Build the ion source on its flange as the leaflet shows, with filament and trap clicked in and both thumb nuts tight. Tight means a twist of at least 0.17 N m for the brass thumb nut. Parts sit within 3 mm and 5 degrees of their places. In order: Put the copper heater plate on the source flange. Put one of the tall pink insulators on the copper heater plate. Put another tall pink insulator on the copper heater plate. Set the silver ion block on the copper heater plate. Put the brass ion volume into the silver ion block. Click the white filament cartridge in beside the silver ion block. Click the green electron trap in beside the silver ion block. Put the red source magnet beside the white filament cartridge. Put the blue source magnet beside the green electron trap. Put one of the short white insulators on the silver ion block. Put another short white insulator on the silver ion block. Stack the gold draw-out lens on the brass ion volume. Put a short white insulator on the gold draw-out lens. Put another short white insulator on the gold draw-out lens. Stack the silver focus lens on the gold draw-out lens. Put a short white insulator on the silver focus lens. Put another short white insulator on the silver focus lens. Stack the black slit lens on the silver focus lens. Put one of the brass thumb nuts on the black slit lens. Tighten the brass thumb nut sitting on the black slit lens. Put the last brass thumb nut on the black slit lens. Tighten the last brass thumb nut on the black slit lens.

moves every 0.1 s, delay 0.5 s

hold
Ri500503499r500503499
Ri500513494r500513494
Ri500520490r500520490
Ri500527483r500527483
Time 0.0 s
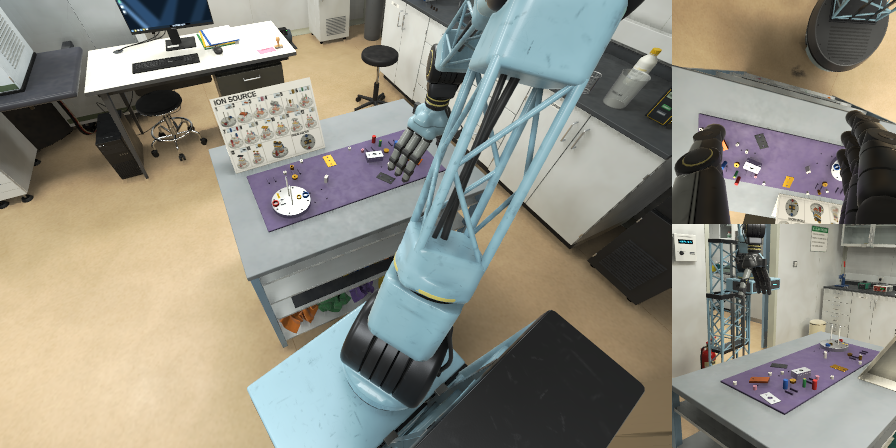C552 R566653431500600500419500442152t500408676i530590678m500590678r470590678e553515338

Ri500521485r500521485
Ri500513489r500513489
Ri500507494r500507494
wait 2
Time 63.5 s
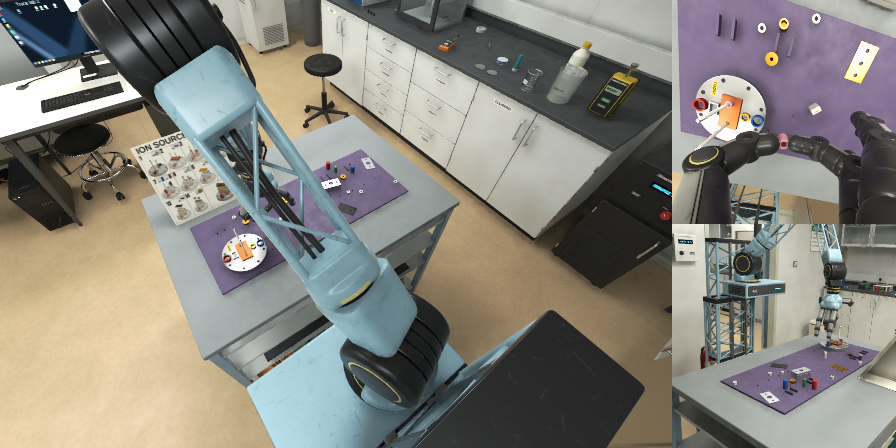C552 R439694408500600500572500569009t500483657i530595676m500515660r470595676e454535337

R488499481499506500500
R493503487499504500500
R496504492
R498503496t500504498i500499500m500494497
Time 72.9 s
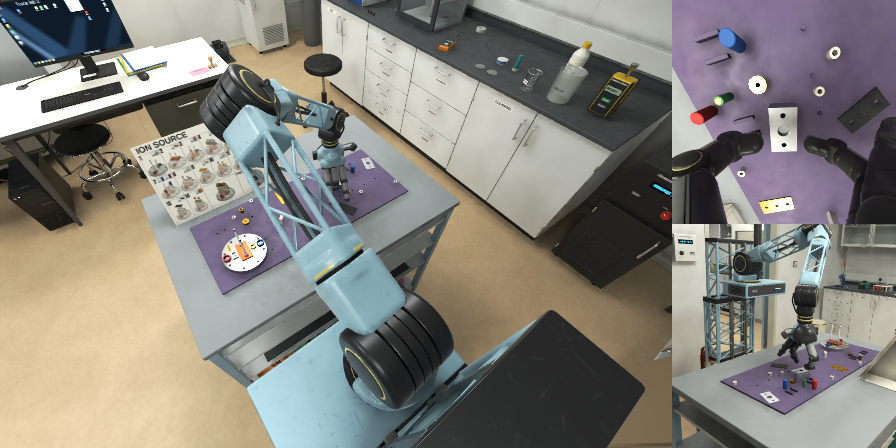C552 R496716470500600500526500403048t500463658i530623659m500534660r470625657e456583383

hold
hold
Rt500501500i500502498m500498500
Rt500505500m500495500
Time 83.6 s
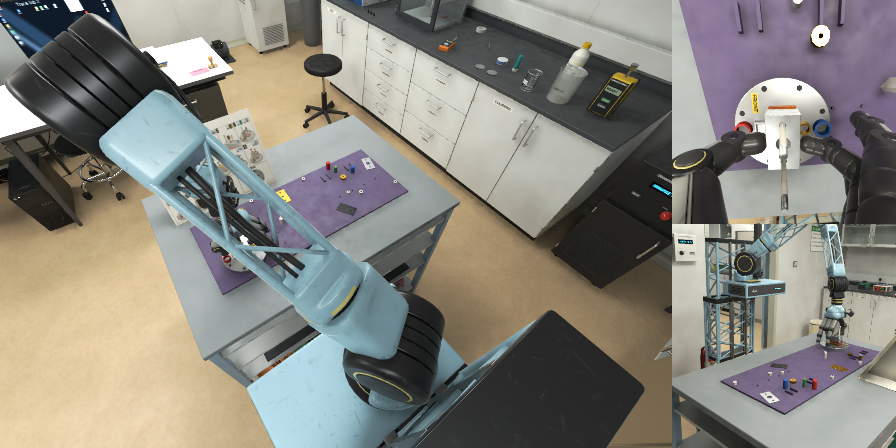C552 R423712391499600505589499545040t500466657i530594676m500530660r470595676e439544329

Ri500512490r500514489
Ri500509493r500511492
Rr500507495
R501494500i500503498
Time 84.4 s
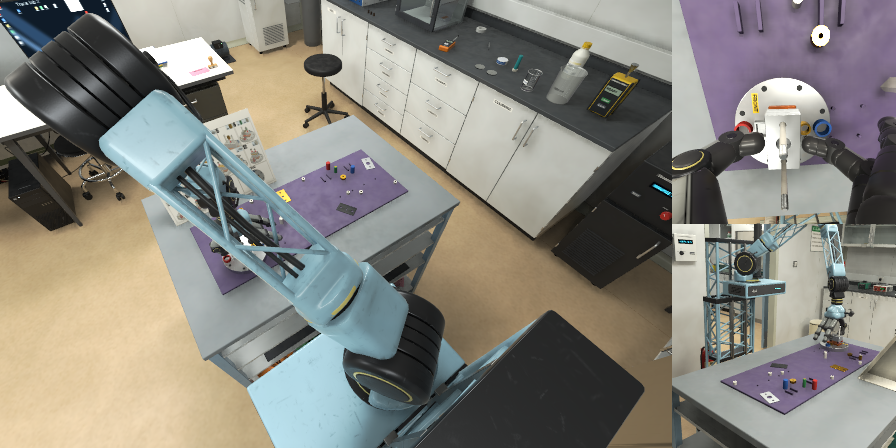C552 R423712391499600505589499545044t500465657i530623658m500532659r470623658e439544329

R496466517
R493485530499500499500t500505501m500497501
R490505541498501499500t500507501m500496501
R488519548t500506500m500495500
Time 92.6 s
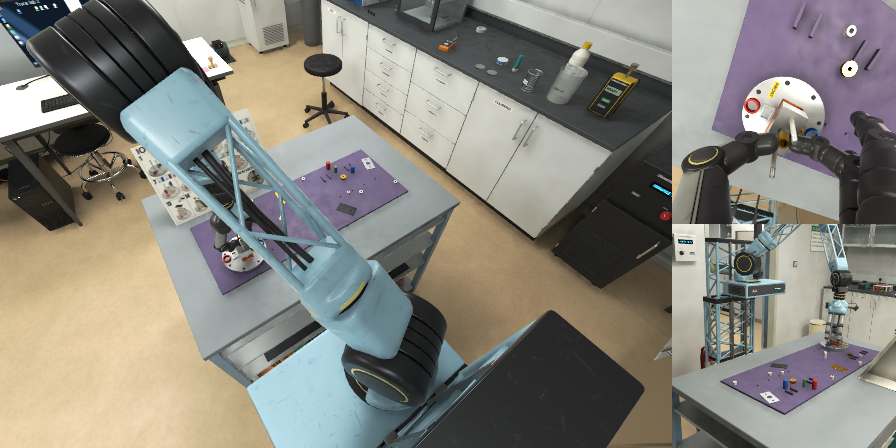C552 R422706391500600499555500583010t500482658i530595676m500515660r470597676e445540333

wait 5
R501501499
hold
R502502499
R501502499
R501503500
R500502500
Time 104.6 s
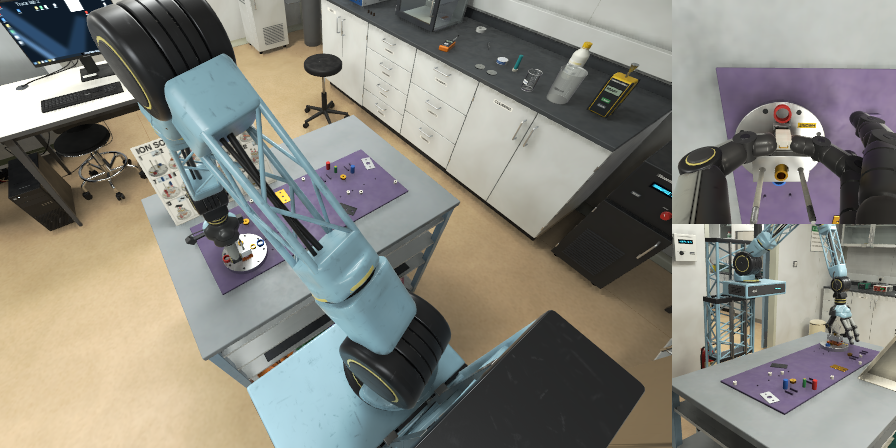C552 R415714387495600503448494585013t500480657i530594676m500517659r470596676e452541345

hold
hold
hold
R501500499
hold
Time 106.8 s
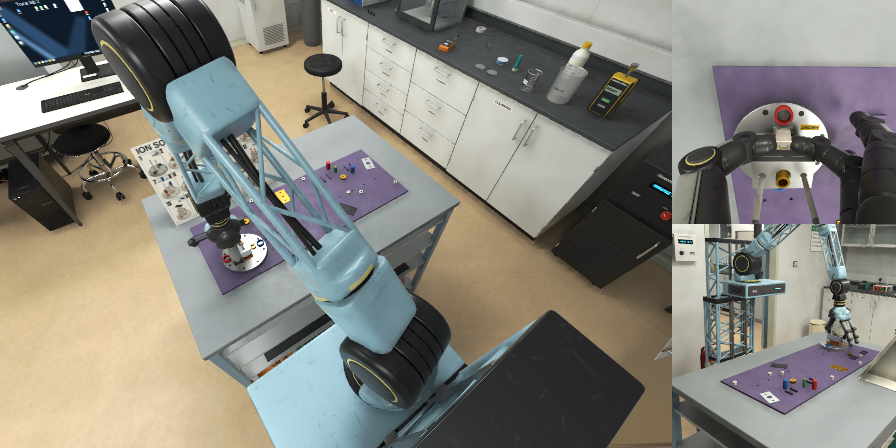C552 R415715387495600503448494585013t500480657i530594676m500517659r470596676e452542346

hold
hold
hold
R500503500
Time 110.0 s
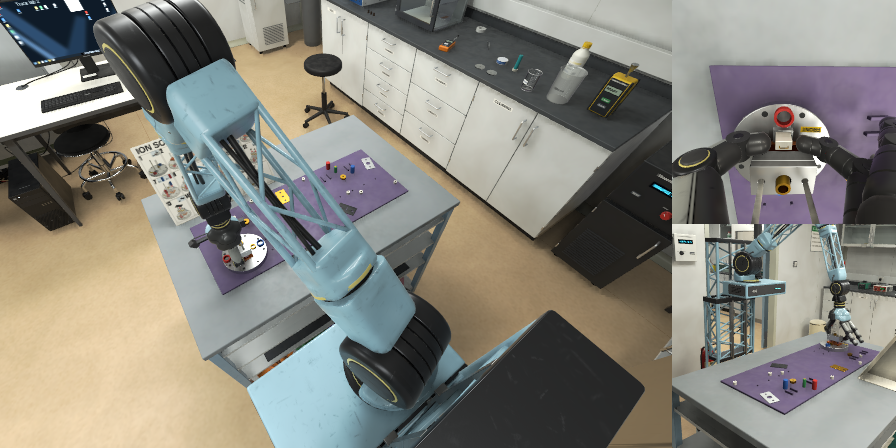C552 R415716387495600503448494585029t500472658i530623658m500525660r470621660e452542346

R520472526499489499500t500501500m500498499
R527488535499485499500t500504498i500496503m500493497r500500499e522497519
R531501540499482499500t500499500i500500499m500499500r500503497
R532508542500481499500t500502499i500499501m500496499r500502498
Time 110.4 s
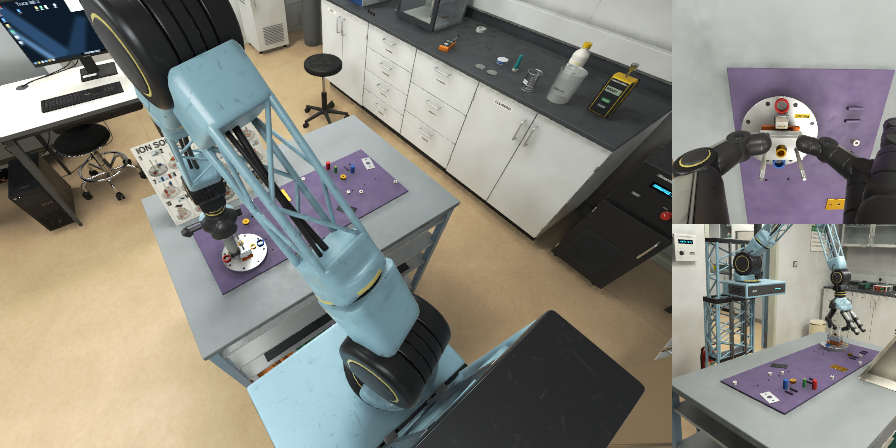C552 R416698388494600504447493584029t500473658i530624657m500525660r470622660e460531338

R533510542500481499500t500500501i500503498m500502502
R535510543500481499500m500502501
R535510543500481499500
R534511543500481500500
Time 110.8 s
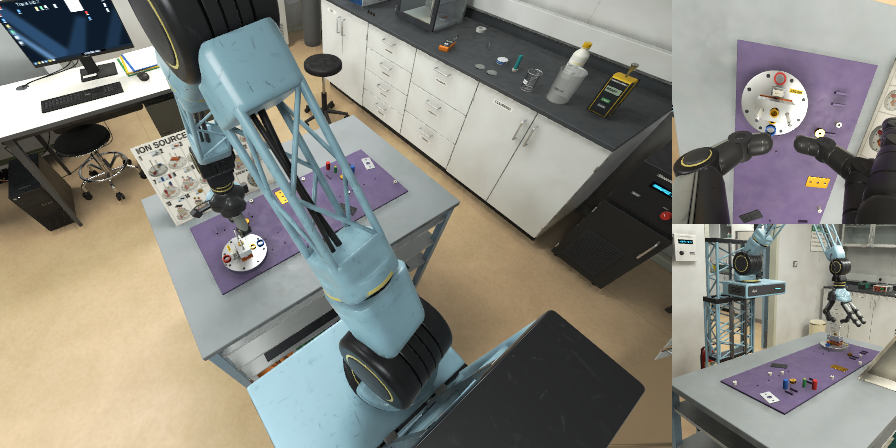C552 R426691400494600502431495572022t500475657i530622659m500520659r470619662e470528344

R534511542500481500500r500503497
R534510542500481500500
R534510542501482499500r500503497
R533511542501481499500r500507494
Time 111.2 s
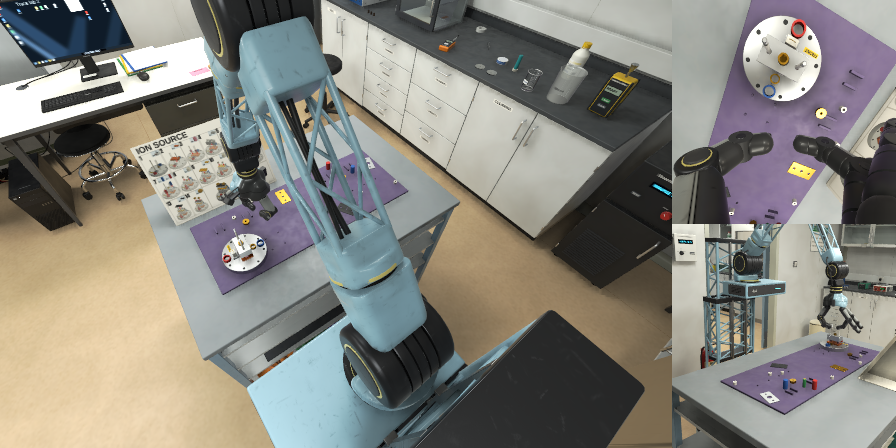C552 R440695417496600500414496551024t500475658i530625657m500522660r470619662e479533358

R533511542501481499500
R533511542500481500500r500508493
R533510542500482500500r500503497
R533510542501481500500
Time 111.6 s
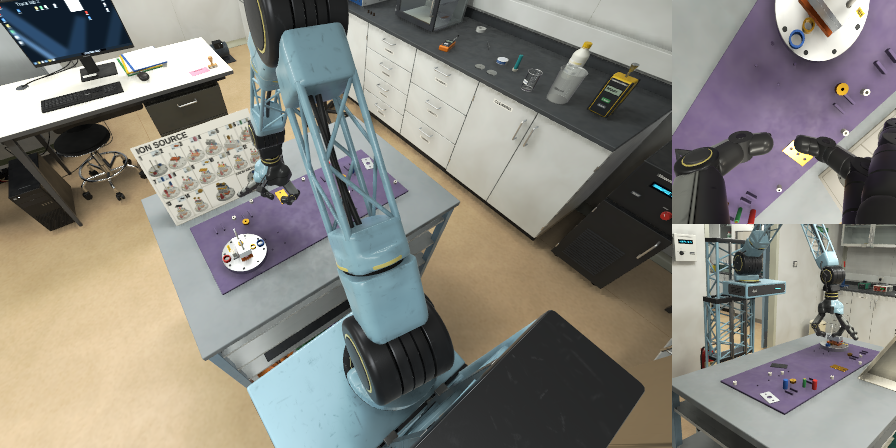C552 R454699434496600499404497526024t500475658i530625657m500522660r470617663e490540371

R533510542501481499500
R534511542501481499500
R533511542501481500500
R533511542501482500500
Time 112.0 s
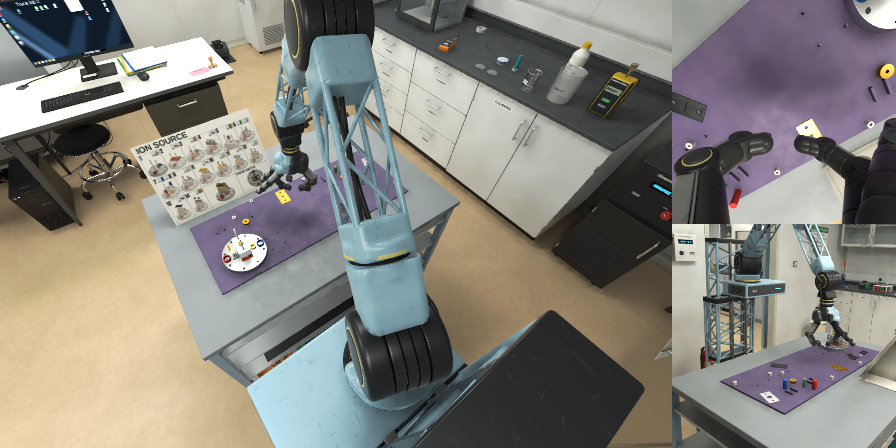C552 R467704451497600498400497499024t500475658i530625657m500522660r470625657e501548382

R532509540501483500500
R530509537502483499500
R526508533502485500500
R523507529501487500500
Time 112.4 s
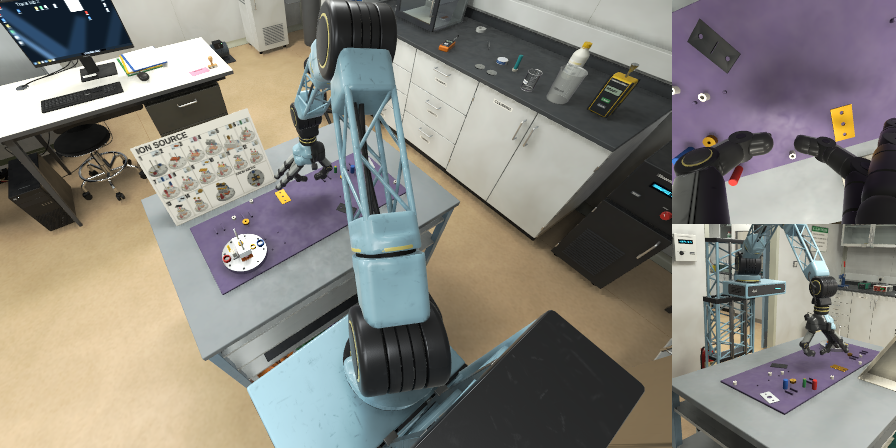C552 R481708468499600498404498472024t500475658i530625657m500522660r470625657e512558391

R520506525501489500500
R516506520501491500500
R513504515501493500500
R509502512501495500500
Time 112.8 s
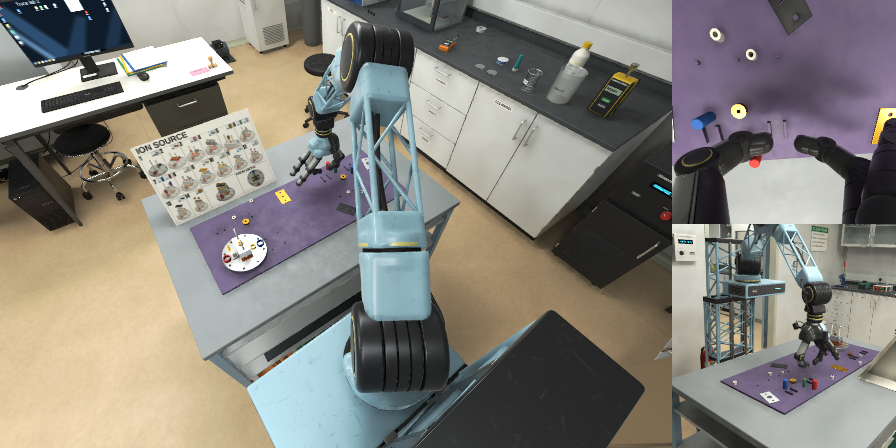C552 R493712483499600499413499450024t500475658i530625657m500522660r470625657e521569398

R504502506501497500500
R501501502
hold
hold
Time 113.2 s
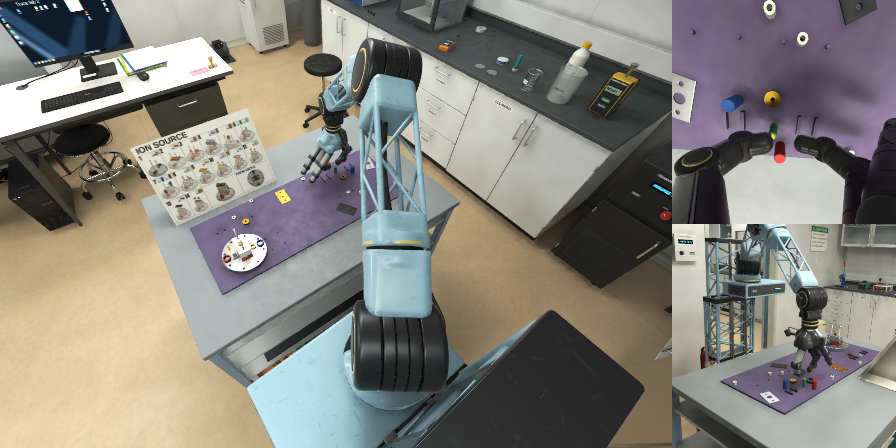C552 R500714491499600499421499439024t500475658i530625657m500522660r470625657e526577402

hold
hold
hold
hold
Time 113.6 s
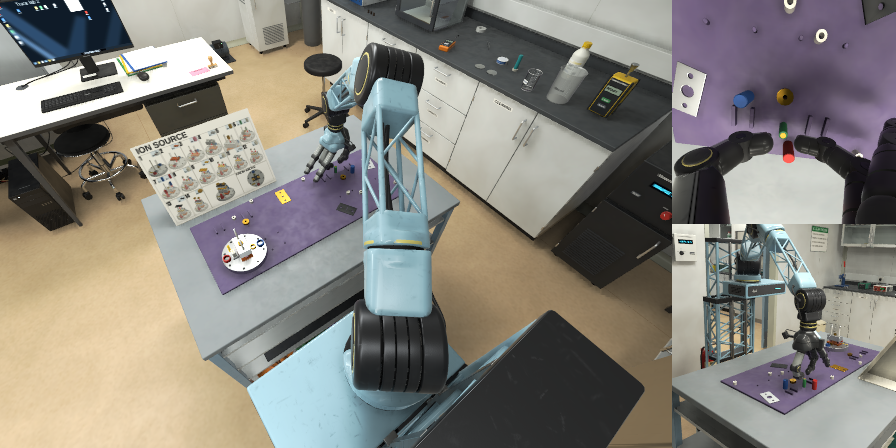C552 R501714493499600500423500437024t500475658i530625657m500522660r470625657e527578402

R499499500
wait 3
R499510500
R497518501
R497521501
R499515501
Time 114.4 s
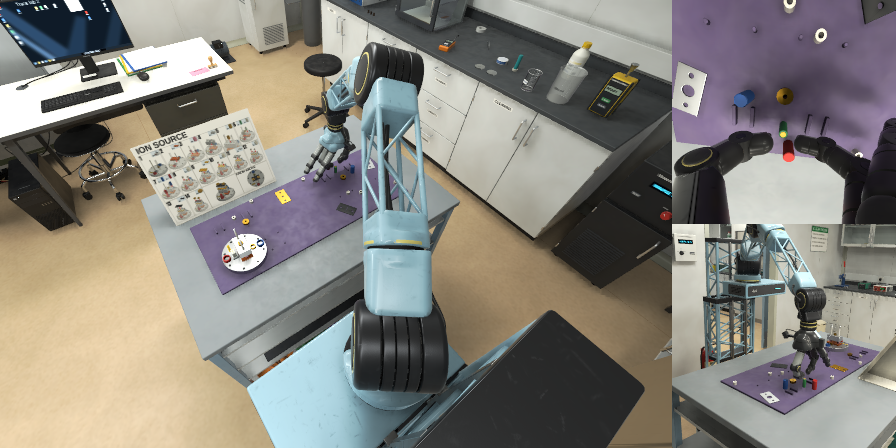C552 R501714493499600500423500437024t500475658i530625657m500522660r470625657e527578402

hold
R500502500
hold
Rt500502500m500498500
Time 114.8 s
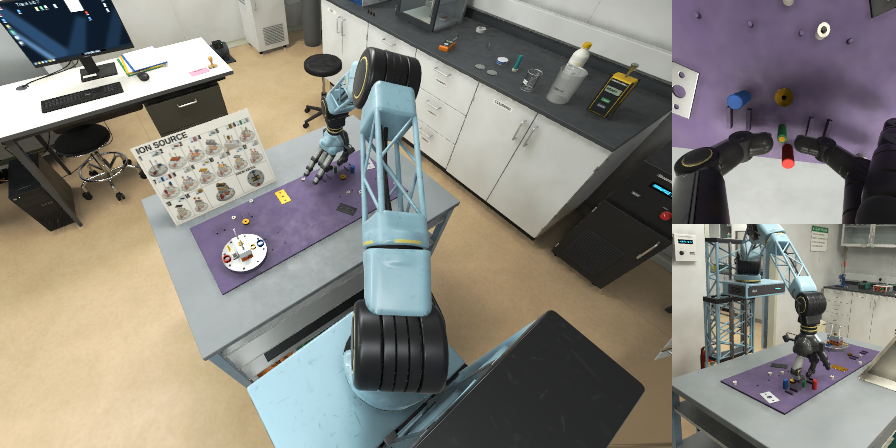C552 R500720493500600500423499437024t500475658i530625657m500522660r470625657e526582403

Rt500505500m500495500
Rt500505500m500495500
Rt500504500m500495500
Rt500503500m500495500
Rt500503500m500495500
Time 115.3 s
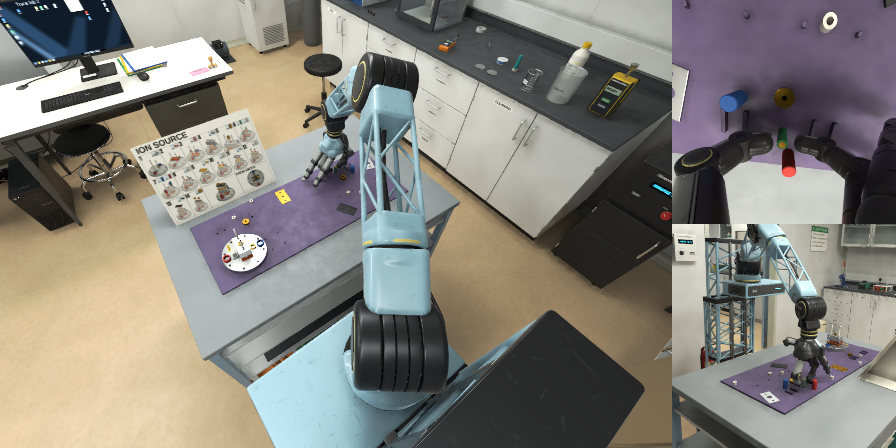C552 R500722494499600500423500437022t500476658i530625657m500522660r470625657e526583404

Rt500504500m500495500
Rt500500499m500499499
Rt500503497i500498502m500493496r500497503
Rt500507495i500494505m500486492r500493506
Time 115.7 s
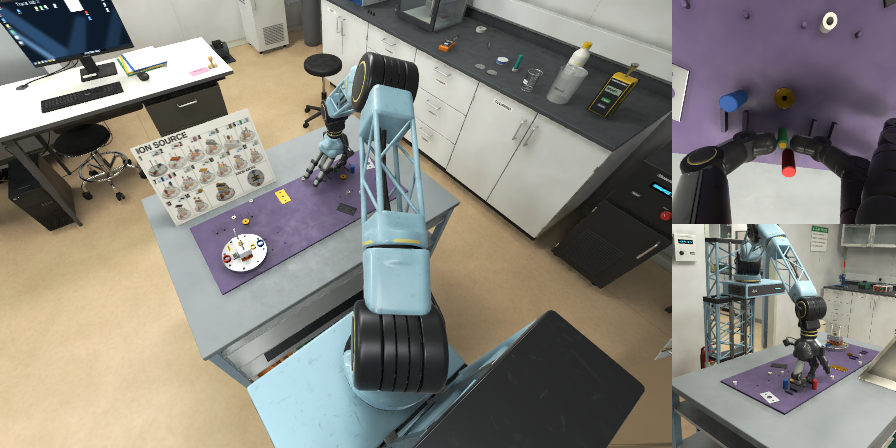C552 R500722494499600500423500437013t500480658i530625657m500516660r470625657e526583404

Rt500511493i500491508m500482489r500493506
Rt500510494i500492507m500484490r500492506
Rt500511494i500492506m500483490r500492506
Rt500511495i500492506r500492506
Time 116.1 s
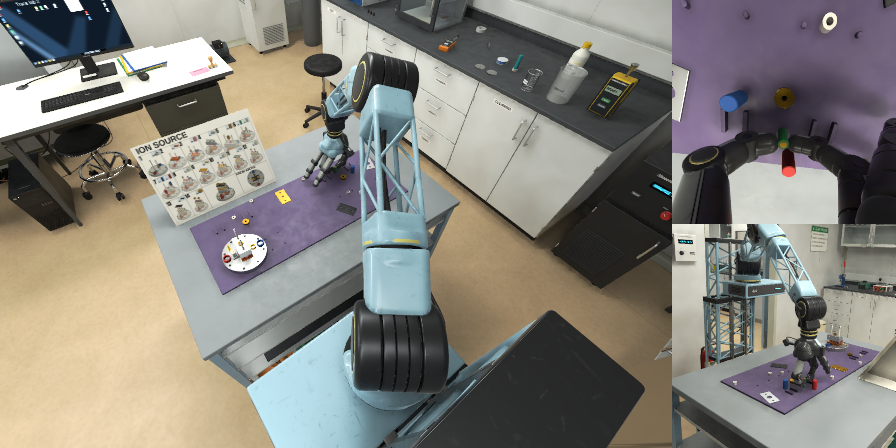C552 R500721494499600500423500437009t500481658i530624657m500514660r470624657e526583404

Rr500492505
Ri500498501r500492505
Rr500492505
Rr500492504
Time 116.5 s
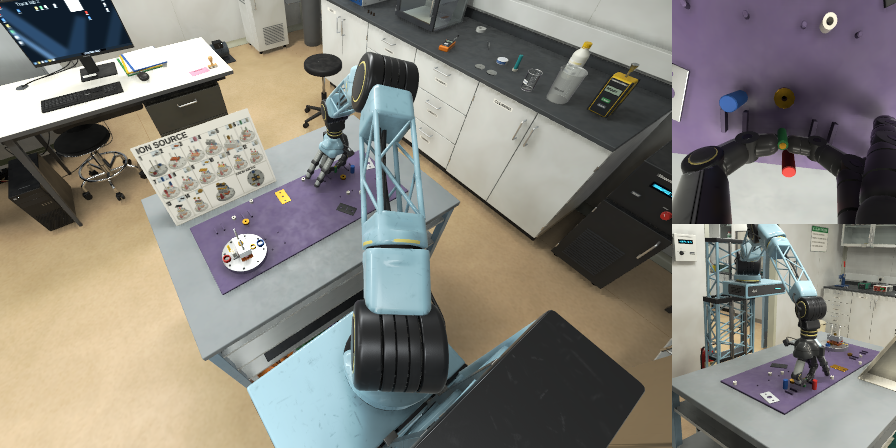C552 R500722494499600500423500437006t500482657i530614666m500512659r470615665e526583404

R500497499i500497502
R500493500i500495503r500496502
R500485500i500496502r500495502
R500477500
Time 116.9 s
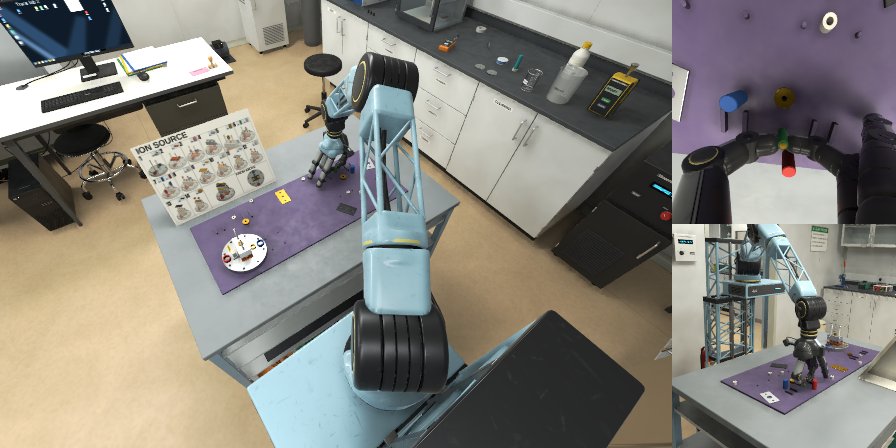C552 R500722494499600500423500437006t500483657i530607670m500512659r470605672e526583404

R496473494500497500500i500498501
R489476484500493500500i500496502
R480482473500489500500
R474487463500485499500
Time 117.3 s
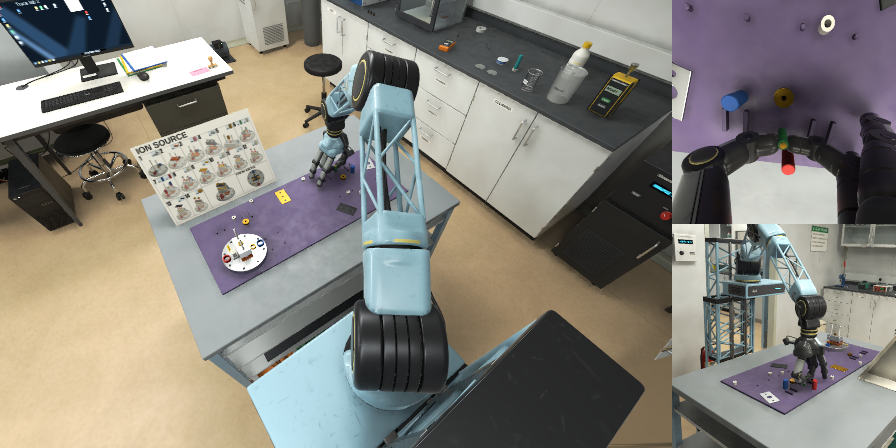C552 R501718493500600500423500437006t500483657i530603673m500512659r470597675e526582403

R470490456499482499500i500498501
R467491454499480500500e488471483
R467491454499480500500e489473484
R468491454499481500500e490475484
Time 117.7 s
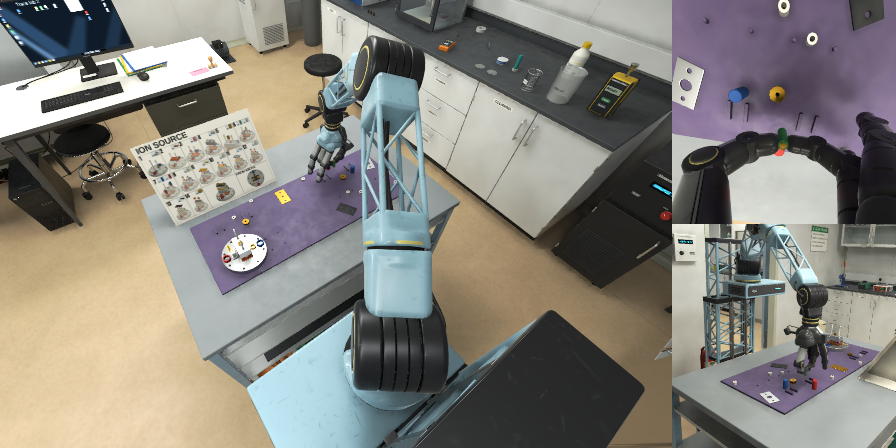C552 R496710488499600501428500430006t500483657i530600674m500512659r470595676e526572399

R468491454499481500500
R468491455499481501500
R468491455499481500500
R468491455499481500500
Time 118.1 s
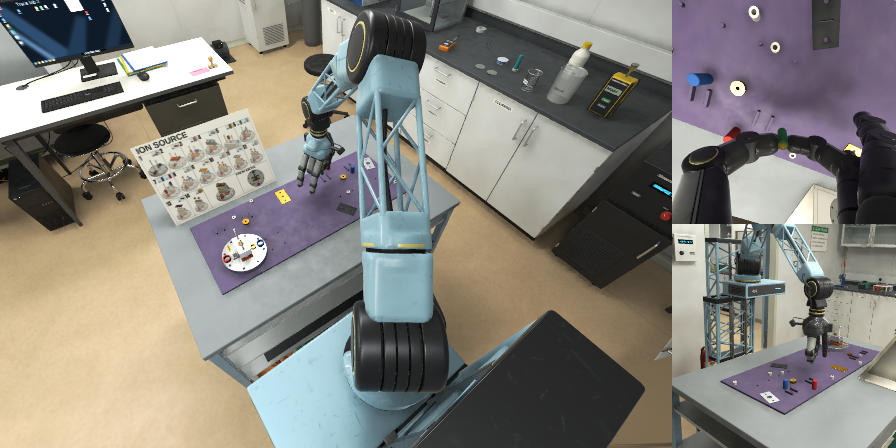C552 R484706470500600501449501414006t500483657i530598675m500512659r470595676e521559392

R467491454499480500500
R467491454499481500500
R468491455499481500500
R467491454499481500500
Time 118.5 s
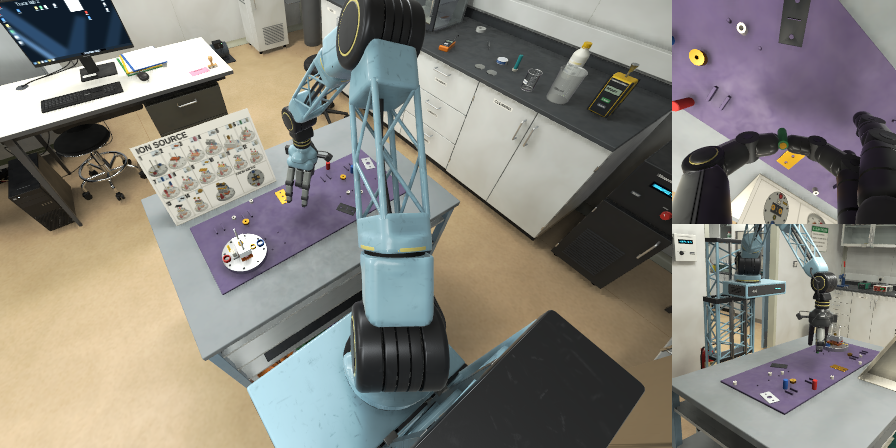C552 R471702452500600500474500404006t500483657i530598675m500512659r470595676e517550386

R468491455500481500500
R468491454500480501500
R469492456499481500500
R470492458499482500500
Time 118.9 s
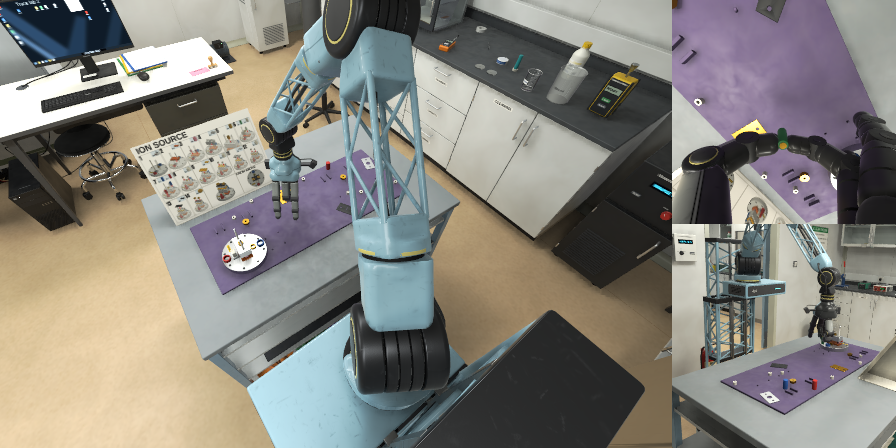C552 R456698431500600500504500400006t500483657i530598675m500512659r470595676e512543380

R473493462499484500500
R476493465499486500500
R480494471499488500500
R482495476499489500500
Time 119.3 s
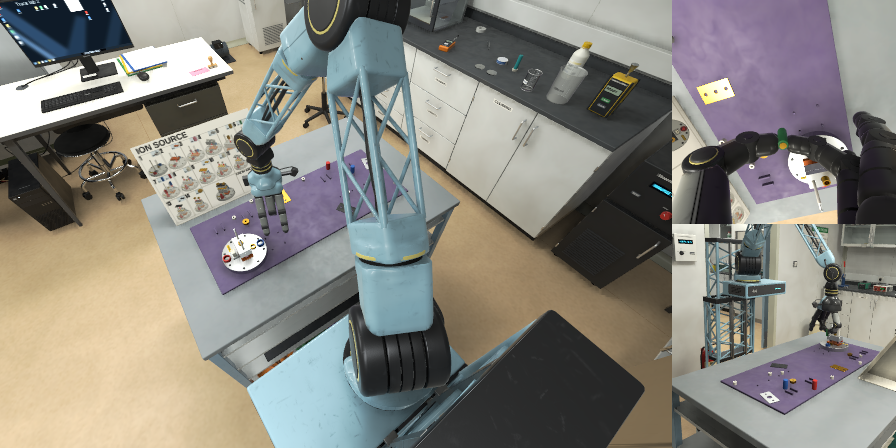C552 R444695415500600501528501404006t500483657i530598675m500512659r470595676e507538374

R486498481500492500500
R491502487500495501500
R495504493500497501500
hold
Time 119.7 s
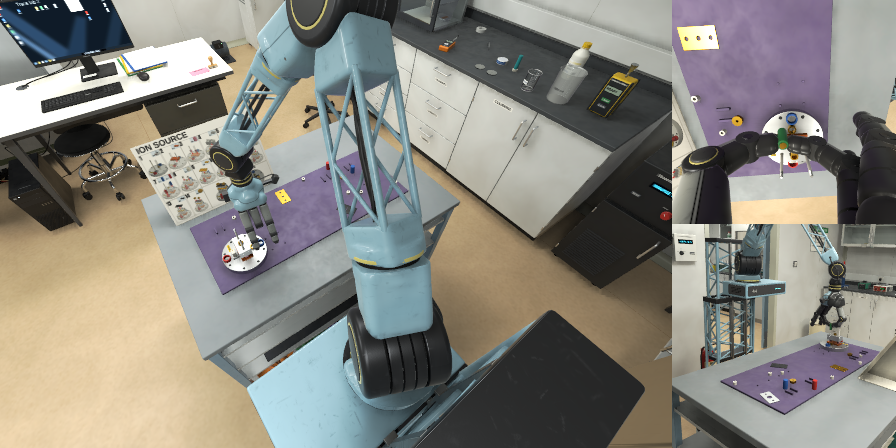C552 R434693401500600500547500412006t500483657i530598675m500512659r470595676e502535370

R500500499
hold
hold
hold
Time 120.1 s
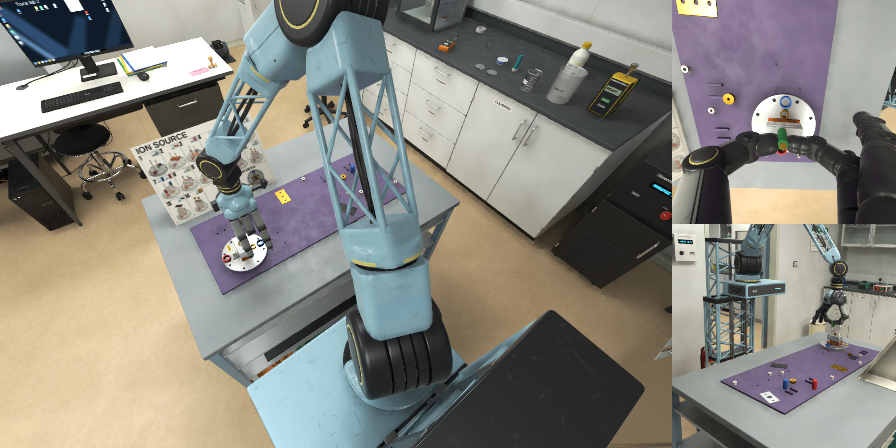C552 R430693396500600500555500416006t500483657i530598675m500512659r470595676e499535369

hold
R500500500
hold
hold
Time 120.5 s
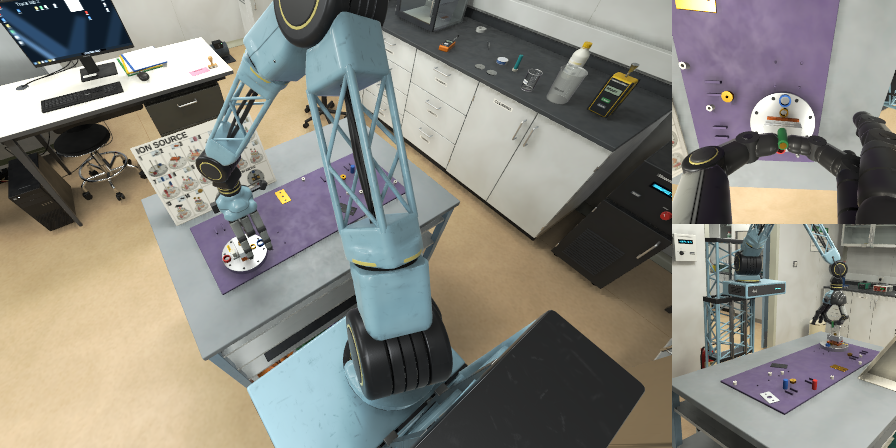C552 R430693395500600500555500416006t500483657i530598675m500512659r470595676e499535369

R501500500
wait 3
R500503500497500498500
R499507499495500497500
R499514500495500497500
R499520499
R500526499
R500529500500500500500
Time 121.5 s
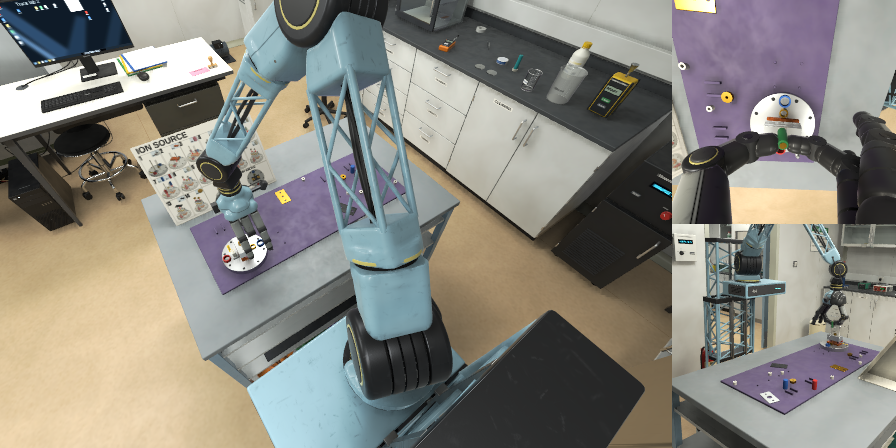C552 R430693395500600500555500416006t500483657i530598675m500512659r470595676e499536370

R500528501
R500525500
R500520499
R501515500
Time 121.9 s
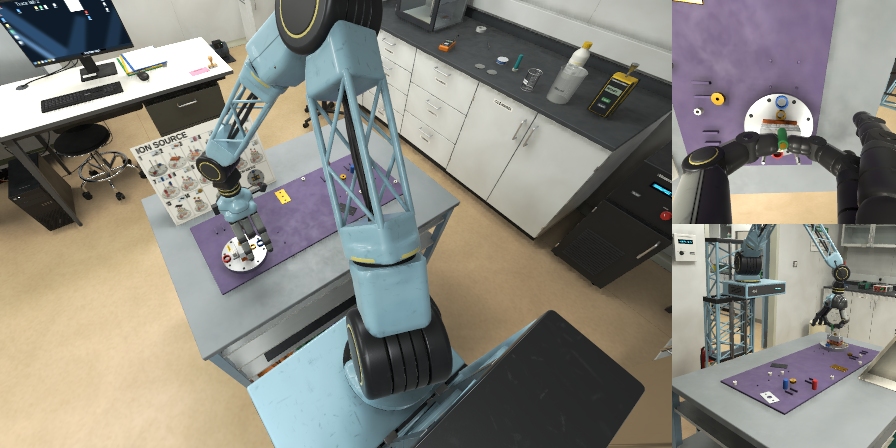C552 R430699395503600494555493417006t500483657i530598675m500512659r470595676e497542376

R500508500
hold
hold
R500499499
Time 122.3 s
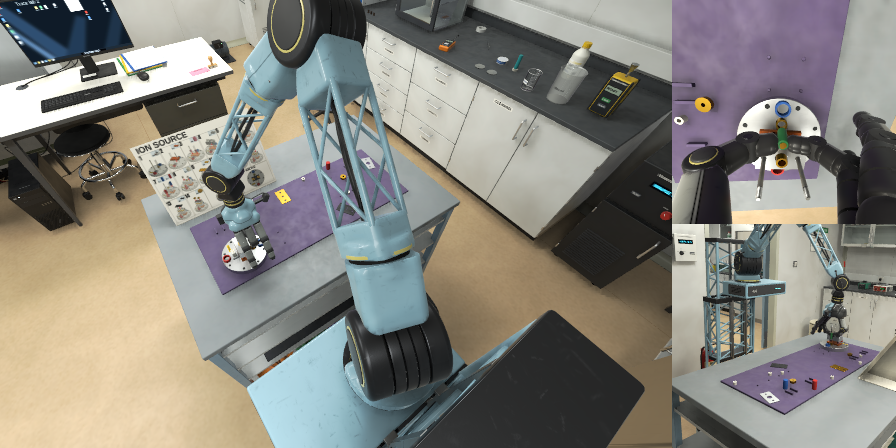C552 R430710395503600494555493417006t500483657i530598675m500512659r470595676e492548380

hold
hold
hold
hold
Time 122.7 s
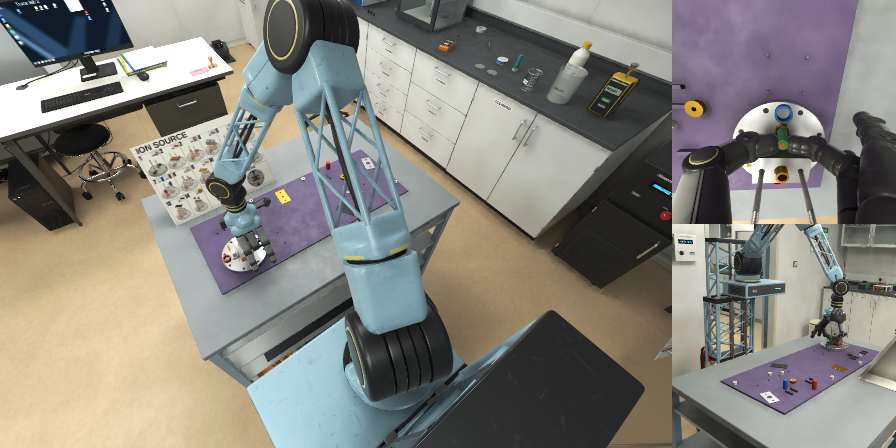C552 R430713395503600494555494417006t500483657i530598675m500512659r470595676e491550380

hold
R499500500
R499501500
R499502500
R499502499
R499503499
R499503498
R499503498
R499502499
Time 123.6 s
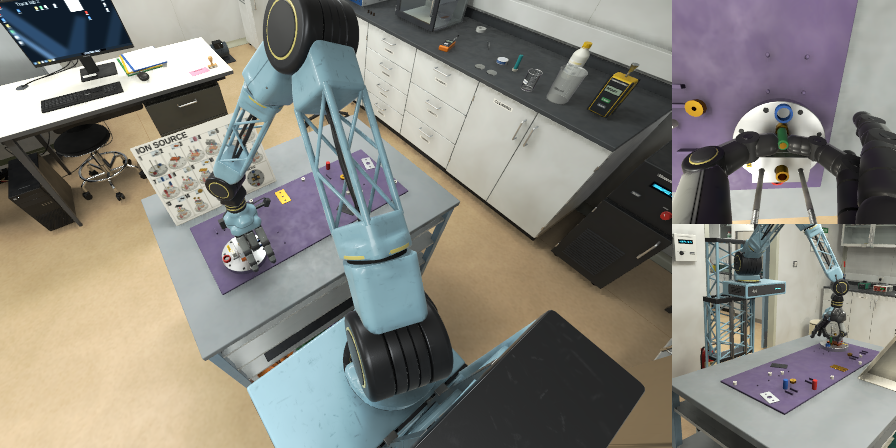C552 R429714395503600494555494417006t500483657i530598675m500512659r470595676e491550380

R499503499
hold
R500503499
hold
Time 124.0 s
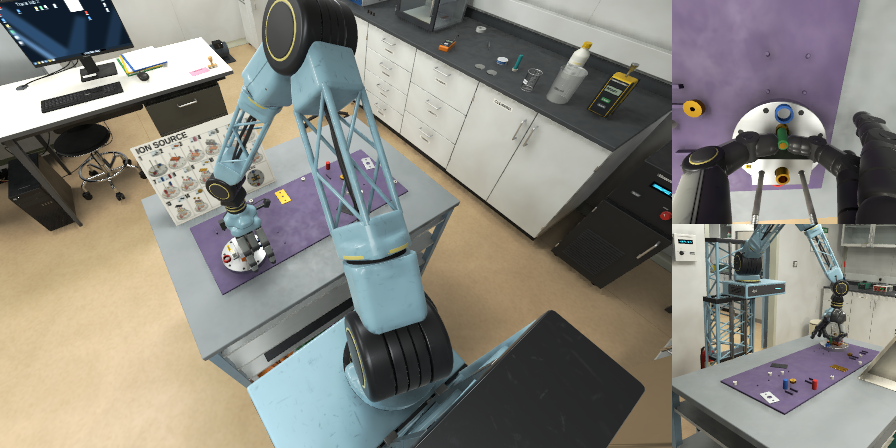C552 R429715395503600494555494416006t500483657i530598675m500512659r470595676e491550381

hold
hold
hold
R500502499499499501500
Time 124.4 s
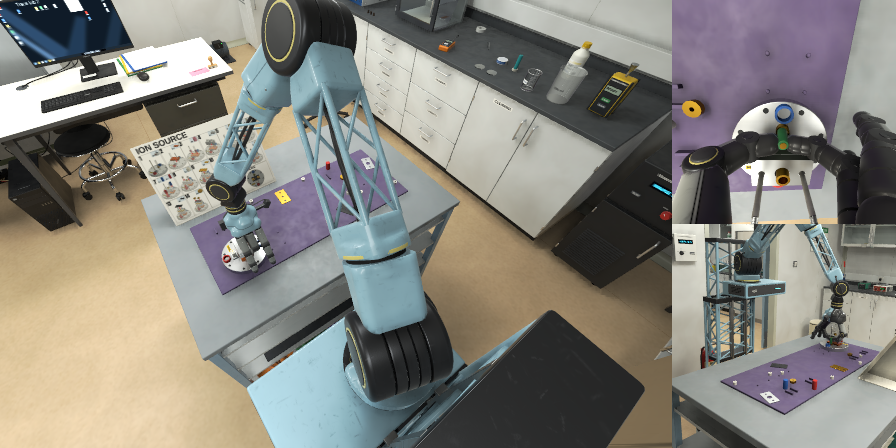C552 R429715395503600495554494416006t500483657i530598675m500512659r470595676e490550381

R500500499498499503500
R499499498497499504500
R499499498497500504500
R499499498
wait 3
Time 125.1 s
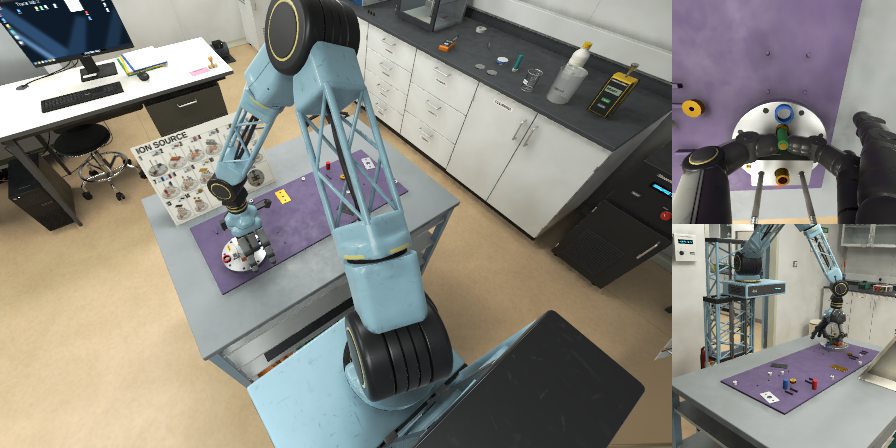C552 R429715395500600493555494417006t500483657i530598675m500512659r470595676e494551382

hold
hold
hold
hold
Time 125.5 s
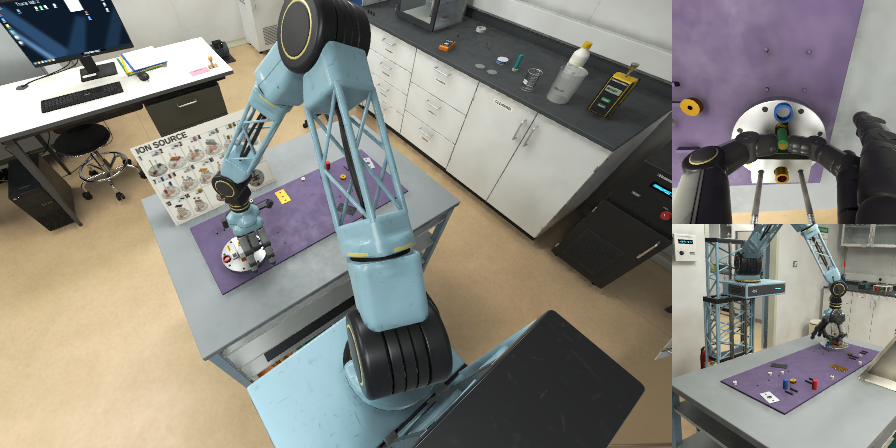C552 R429714394497600491555494416006t500483657i530598675m500512659r470595676e496551383

hold
R498500498500499500500
R498500497
R497501497
R497501497
R497502496
R497503496
R497504496
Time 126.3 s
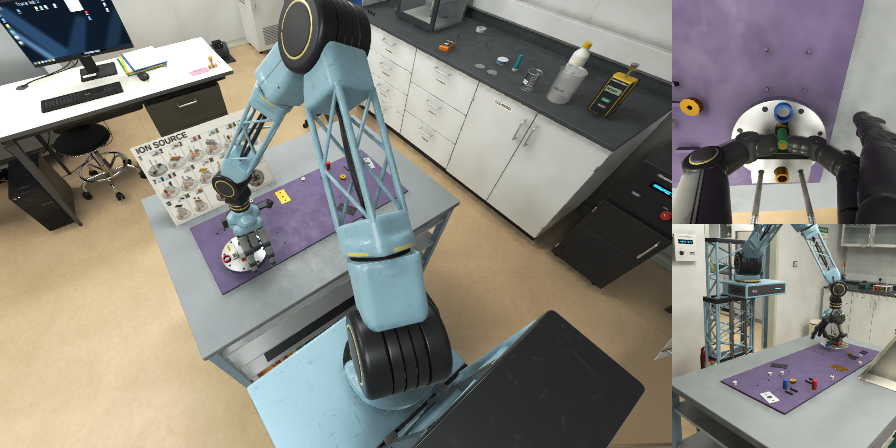C552 R429715394497600490555493416006t500482657i530598675m500512659r470595676e496552383

R497504497
R497505497
hold
R497505497
hold
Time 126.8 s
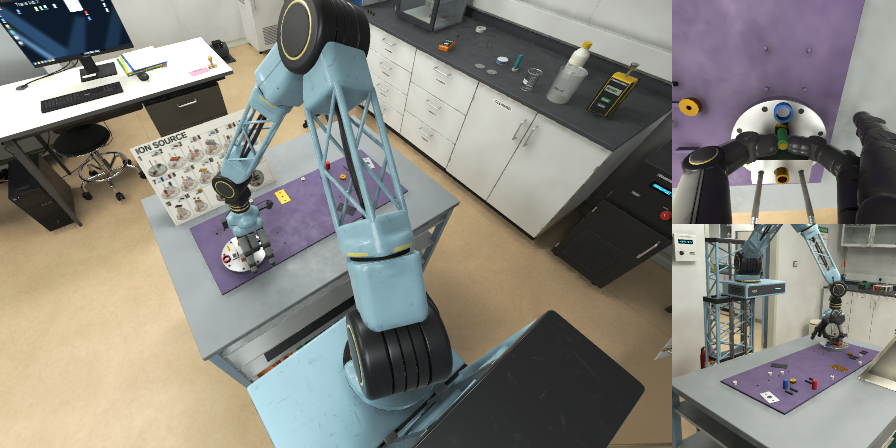C552 R429715394497600491554494416006t500483657i530598675m500512659r470595676e496552384

hold
hold
hold
R497499497
R498497498
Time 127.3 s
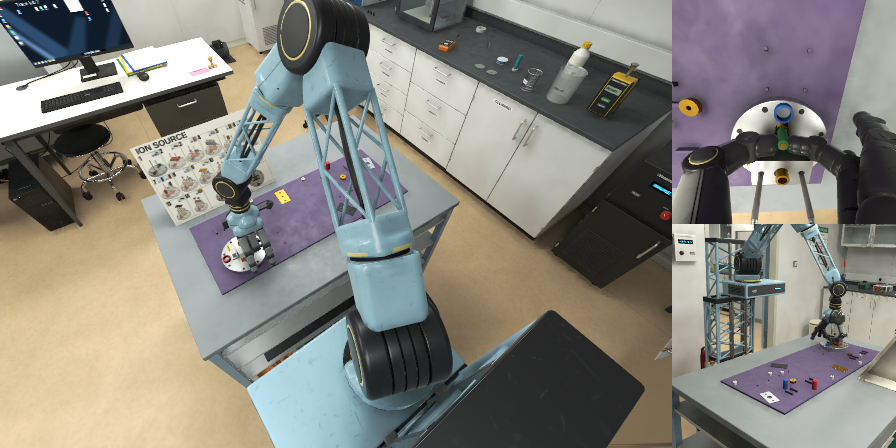C552 R429715394497600491554494416006t500483657i530598675m500512659r470595676e495552384

hold
hold
hold
hold
hold
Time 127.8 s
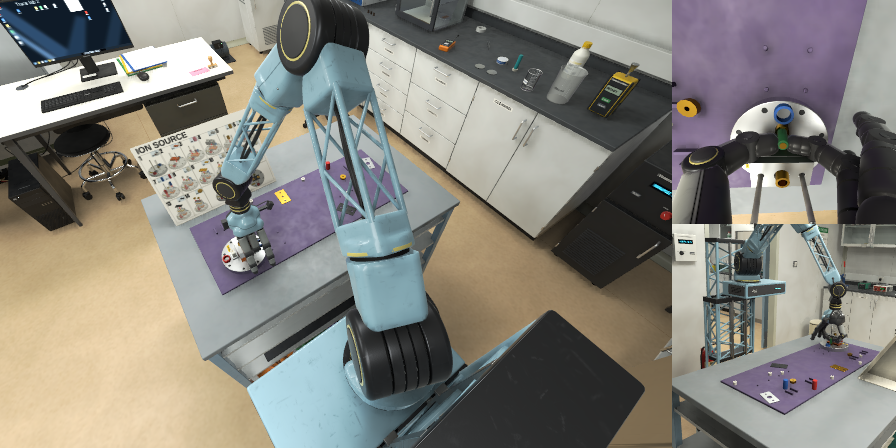C552 R429716394497600491554494416006t500483657i530598675m500512659r470595676e496552384

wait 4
R497496497
R497495497
R496496496
R495499496
R495501495
R495501495
